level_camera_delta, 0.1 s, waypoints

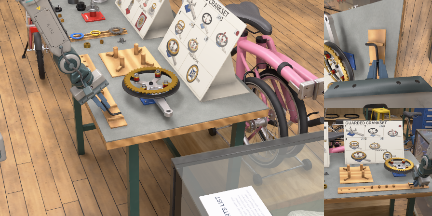R -174 950 1480, 45 87 21, -78 50 -38, 5. Base. Camera 985, 1 54 84, 100 -1 0

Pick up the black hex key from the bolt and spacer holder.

R493467493501500500495 B500500500
